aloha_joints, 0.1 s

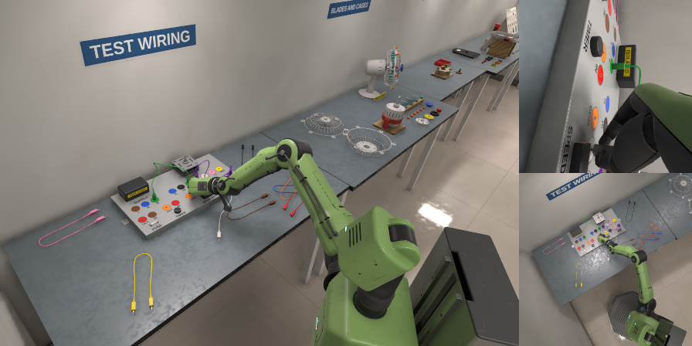R joints -52 132 86 -25 87, 618 -548 50, 29 -71 -64, 94 34 5, 0, tips 13 38 123, 16 58 125, 7 45 62, -10 43 56. Torso joints 458. Base. Camera 240 449 957, 11 -79 -61, -98 -20 9
[-0.902, 2.308, 1.506, -0.445, 1.527, 0.00, 0.013, 0.038, 0.123, 0.016, 0.058, 0.125, 0.007, 0.045, 0.062, -0.010, 0.043, 0.056, 0.458, 0.000, 0.000, 0.000]

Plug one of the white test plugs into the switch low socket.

[-0.897, 2.306, 1.513, -0.450, 1.523, 0.00, 0.015, 0.044, 0.121, 0.017, 0.051, 0.123, 0.007, 0.045, 0.062, -0.011, 0.043, 0.056, 0.458, 0.000, 0.000, 0.000]
